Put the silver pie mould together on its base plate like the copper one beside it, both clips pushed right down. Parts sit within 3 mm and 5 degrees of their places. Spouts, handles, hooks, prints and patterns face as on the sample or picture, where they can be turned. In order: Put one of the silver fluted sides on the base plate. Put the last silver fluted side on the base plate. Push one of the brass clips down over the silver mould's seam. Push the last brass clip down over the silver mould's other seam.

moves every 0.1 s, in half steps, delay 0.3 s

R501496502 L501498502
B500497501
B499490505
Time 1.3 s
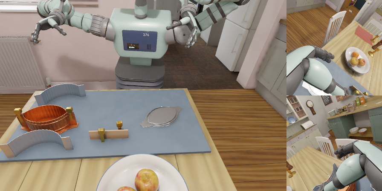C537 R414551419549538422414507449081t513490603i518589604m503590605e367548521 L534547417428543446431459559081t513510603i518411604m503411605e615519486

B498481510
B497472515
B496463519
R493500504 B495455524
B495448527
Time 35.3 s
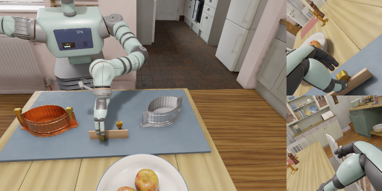C537 R356551396574538445438507421081t513490603i518589604m503590605e275548474 L465615363494600499484500599033t513483605i518438605m503438605e497583453

Lt500495500i500505500m500505500
Lt500495500i500505500m500505500
Lt499495500i500505500m500505500
Lt499494500i500506500m500505500
Lt500494500i500506500m500505500
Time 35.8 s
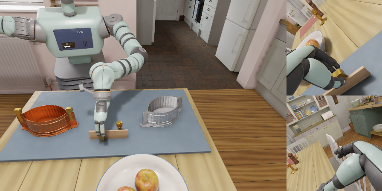C537 R356551396574538445438507421081t513490603i518589604m503590605e275548474 L464617363494600499484500599019t513476605i517446605m503445605e497584453

Lt500496498i500502499m500501499
L502490504t501490496i500505497m500502498
L502480504t502484494i500508496m500504497
L501460502t502484494i499510496
L499444503m501505498
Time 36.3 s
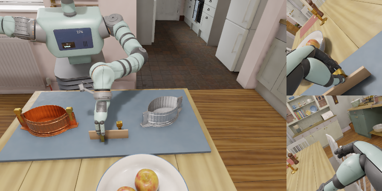C537 R356551396574538445438507421081t513490603i518589604m503590605e275548474 L464617363494600499484500599010t513473606i518451606m503450606e497584453

L500444504
L502454504t501486495
L502474504
L501488502
hold
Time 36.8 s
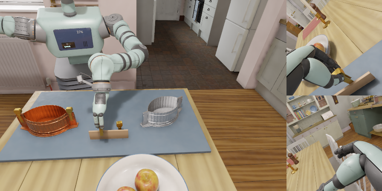C537 R356551396574538445439507421081t513490603i518589604m503590605e275548474 L464607364494600499484500599009t513471604i517450605m504450605e498579452

hold
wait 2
L503498505
hold
L502496504
hold
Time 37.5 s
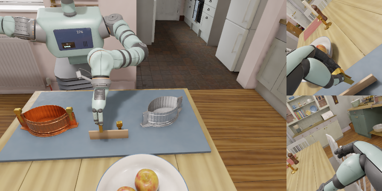C537 R356551396574538445438507421081t513490603i518589604m503590605e275548474 L464604363494600499484500599009t513471604i517450605m504450605e497578451

hold
L508480507500498500500
L521464514498494501500
L546454527498488501500
L570450542499480498500
L586456551499476498500
